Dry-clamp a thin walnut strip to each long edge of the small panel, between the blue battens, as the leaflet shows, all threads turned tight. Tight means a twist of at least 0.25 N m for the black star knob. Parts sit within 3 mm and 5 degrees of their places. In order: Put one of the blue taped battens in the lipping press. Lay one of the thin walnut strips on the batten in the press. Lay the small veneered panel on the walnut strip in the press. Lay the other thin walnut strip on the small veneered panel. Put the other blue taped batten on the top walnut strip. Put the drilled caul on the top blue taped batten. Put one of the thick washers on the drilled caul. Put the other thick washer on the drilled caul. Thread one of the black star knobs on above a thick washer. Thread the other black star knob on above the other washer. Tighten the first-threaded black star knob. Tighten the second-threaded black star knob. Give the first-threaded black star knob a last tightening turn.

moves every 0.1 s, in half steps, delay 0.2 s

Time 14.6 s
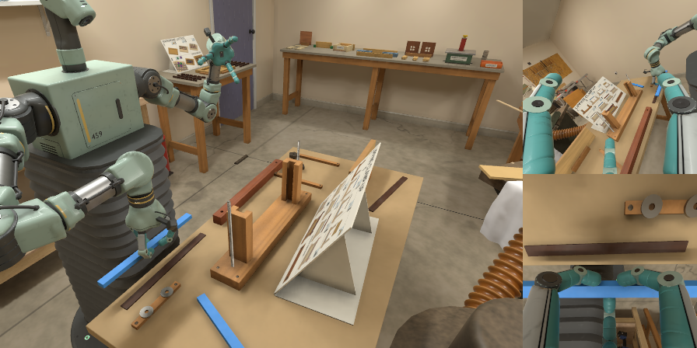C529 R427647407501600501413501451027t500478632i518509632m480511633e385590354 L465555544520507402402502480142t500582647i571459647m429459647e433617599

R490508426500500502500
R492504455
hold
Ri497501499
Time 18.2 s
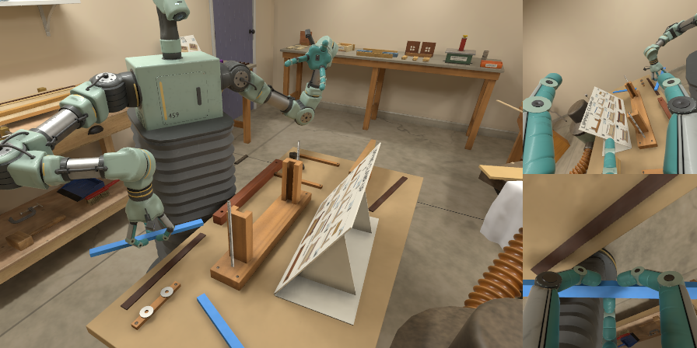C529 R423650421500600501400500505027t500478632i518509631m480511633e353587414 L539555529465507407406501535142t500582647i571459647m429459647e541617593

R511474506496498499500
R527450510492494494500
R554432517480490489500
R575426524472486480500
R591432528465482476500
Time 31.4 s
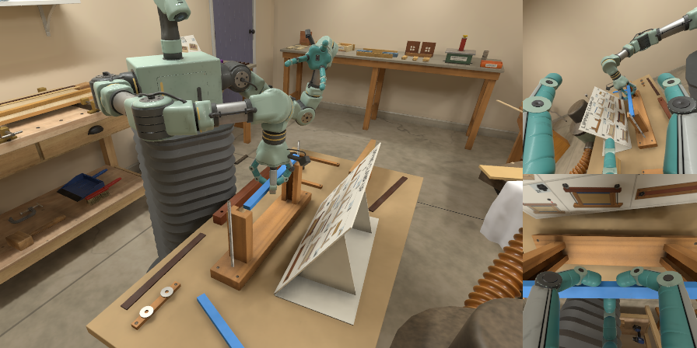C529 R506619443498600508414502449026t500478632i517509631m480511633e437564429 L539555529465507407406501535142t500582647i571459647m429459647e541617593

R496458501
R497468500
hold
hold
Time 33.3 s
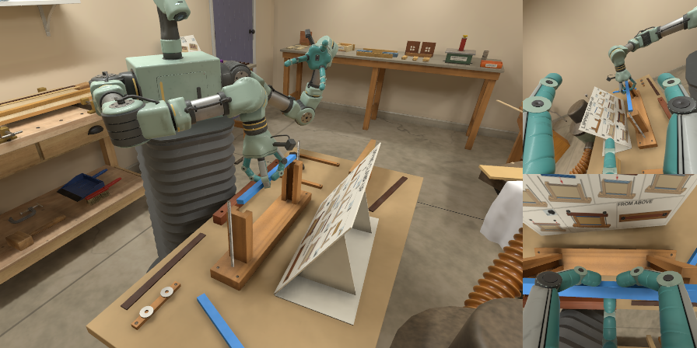C529 R502613437521597492416514448026t500478632i517509631m480511633e424564420 L539555529465507407406502535142t500582647i571459647m429459647e541617593

hold
hold
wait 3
R497500500
R497504497503500500500
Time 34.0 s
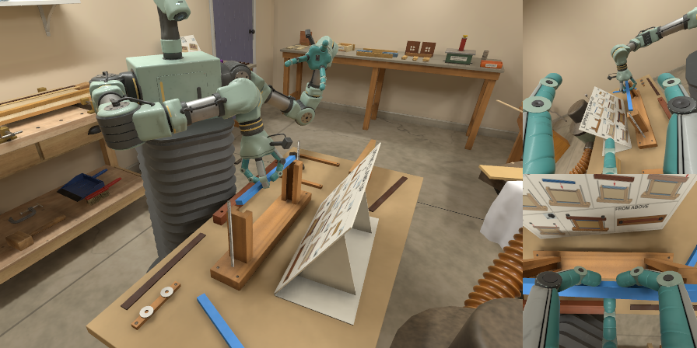C529 R502613436524596489416515448026t500478632i517509631m480511633e422565419 L539555529465507407406501535142t500582647i571459647m429459647e541617593

R499508499
R499508499
R497510500
R497510503
R499508504
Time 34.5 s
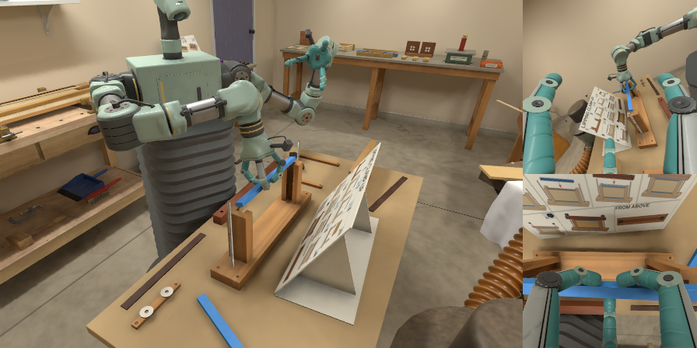C529 R502614436524597490416516448026t500478632i517509631m480511633e422566419 L539555529465507407406501535142t500582647i571459647m429459647e541617593

R501502507
R501500507
R499500504501500499500
R497504503
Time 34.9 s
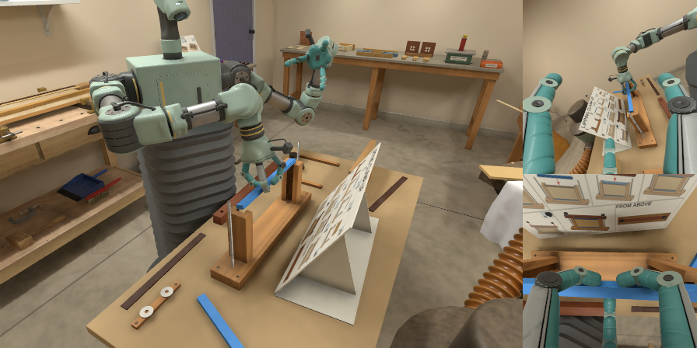C529 R503616436524597490416516448026t500478632i517509631m480511633e422567419 L539555529465507407406501535142t500582647i571459647m429459647e541617593

R496504501506500500500
R493504501507500504500
R493502501508500508500
R493502501511500517500
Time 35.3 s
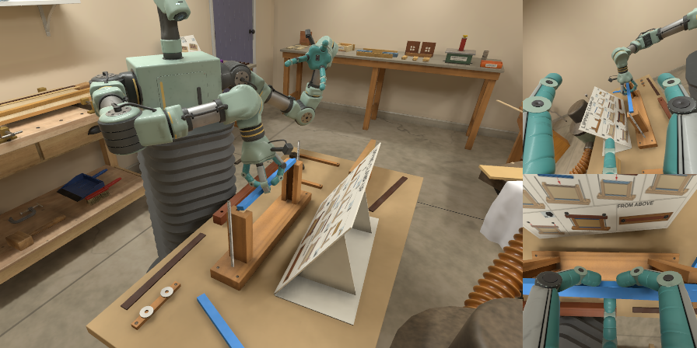C529 R503617436524597491416516448026t500478632i517509631m480511633e422568419 L539555529465507407406501535142t500582647i571459647m429459647e541617593

R496500499513500524500
R499500499517500528500
R499502499517500531500
R500506500516498527500
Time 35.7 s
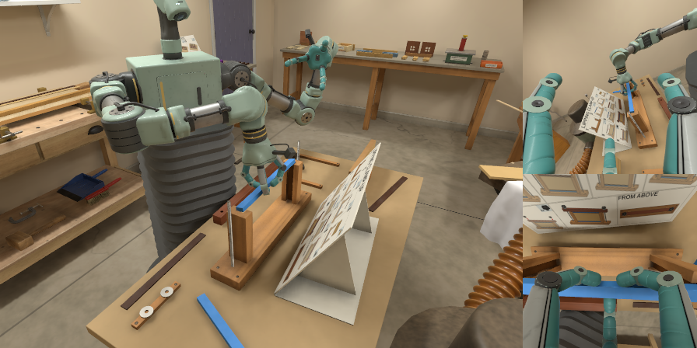C529 R502618436517599497415513449026t500478632i517509631m480511633e424567420 L539555529465507407406501535142t500582647i571459647m429459647e541617593

R500506500513500521500
R499504499509500514500
hold
hold
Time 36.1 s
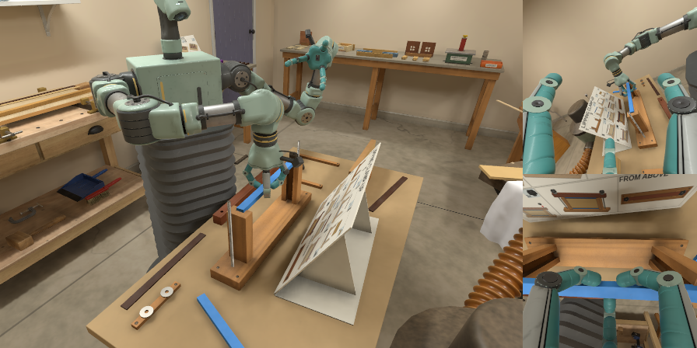C529 R502619436501600506414504449026t500478632i517509631m480511633e431564425 L539555529465507407406501535142t500582647i571459647m429459647e541617593

hold
hold
hold
hold
R497522503
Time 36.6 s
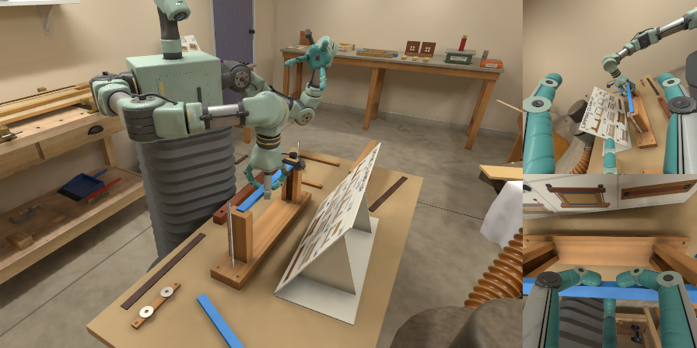C529 R502619436498600508414502449026t500478632i517509631m480511633e433563426 L539555529465507407406501535142t500582647i571459647m429459647e541617593

R497548503
R499574501i499501500m504498498
R499586501
R499592501e503570506
R497594500
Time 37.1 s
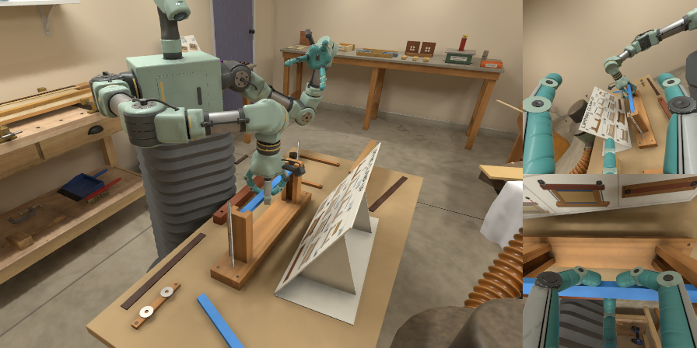C529 R502625436498600507414502449026t500478632i517509631m480511633e433567426 L539555529465507407406501535142t500582647i571459647m429459647e541617593

R497592500
R497588500
R499576501m504498498
R499562501
